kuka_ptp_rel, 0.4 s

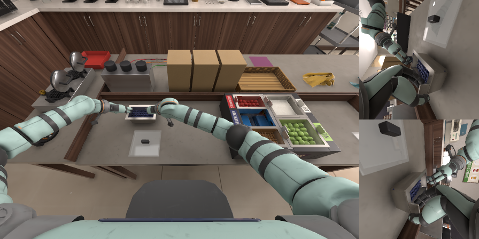R joints 58 7 -58 70 42 -47 -20, 547 140 70, 64 0 -77, -1 100 0, 24, tips 13 21 104, 18 57 106, 3 58 105. L joints 39 67 -50 87 121 -38 -92, 546 305 71, 58 1 -82, -1 100 0, 24, tips 12 -21 104, 20 -58 105, 6 -58 105. Torso joints 265. Base. Head 0 50. Camera 122 2 608, 56 0 -83, 0 -100 0

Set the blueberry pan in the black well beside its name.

R: GRIP(12.2)
R: SET_thumb({thumb_x -0.1, thumb_y 6.3, thumb_z 0.0})
R: SET_index({index_x 0.0, index_y -7.1, index_z 0.0})
R: SET_middle({middle_x 0.0, middle_y -5.1, middle_z 0.0})
L: GRIP(14.4)
L: SET_thumb({thumb_x 0.9, thumb_y -5.2, thumb_z 0.0})
L: SET_index({index_x 0.0, index_y 4.1, index_z 0.0})
L: SET_middle({middle_x 0.0, middle_y 6.0, middle_z 0.0})
